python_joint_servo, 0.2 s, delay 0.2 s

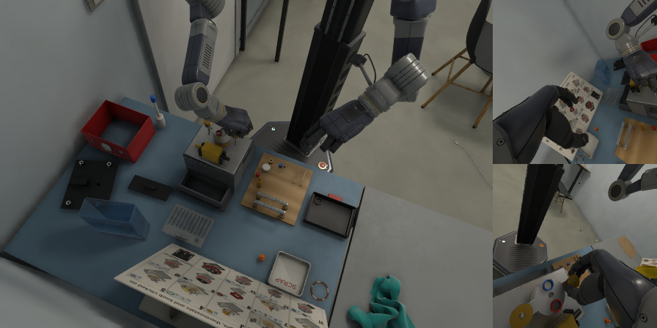R joints -1 62 -77 33 99 -88 -114, 474 14 223, 0 0 -100, -80 60 0, 18, tips 15 31 124, 24 63 125, 6 65 125, -10 40 59, -21 39 54. L joints 74 24 -52 119 47 -83 -20, 457 271 413, 25 -9 -97, -91 33 -26, 64, tips 15 -7 125, 24 -86 126, 7 -86 126, -10 -41 66, -21 -39 59. Torso joints 809. Base. Camera 898 404 1068, -38 -30 -88, -67 74 4
right.servo_j([-0.018, 1.089, -1.351, 0.581, 1.734, -1.528, -1.992])
right.gripper.move(0.018)
right.move_thumb(0.015, 0.031, 0.124)
right.move_index(0.024, 0.063, 0.125)
right.move_middle(0.006, 0.065, 0.125)
right.move_ring(-0.010, 0.040, 0.059)
right.move_little(-0.021, 0.039, 0.054)
left.servo_j([1.293, 0.416, -0.900, 2.085, 0.814, -1.457, -0.355])
left.gripper.move(0.064)
left.move_thumb(0.015, -0.007, 0.125)
left.move_index(0.024, -0.086, 0.126)
left.move_middle(0.007, -0.086, 0.126)
left.move_ring(-0.010, -0.041, 0.066)
left.move_little(-0.021, -0.039, 0.059)
torso.move(0.809)
base.move(0.000, 0.000, 0.000)

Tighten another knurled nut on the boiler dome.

right.servo_j([0.362, 0.916, -1.411, 1.111, 1.508, -1.085, -1.147])
right.gripper.move(0.003)
right.move_thumb(0.016, 0.040, 0.122)
right.move_index(0.023, 0.057, 0.124)
right.move_middle(0.005, 0.059, 0.123)
right.move_ring(-0.010, 0.041, 0.058)
right.move_little(-0.021, 0.040, 0.052)
left.servo_j([1.293, 0.414, -0.901, 2.083, 0.813, -1.455, -0.358])
left.move_middle(0.007, -0.087, 0.126)
left.move_ring(-0.010, -0.040, 0.065)
torso.move(0.810)
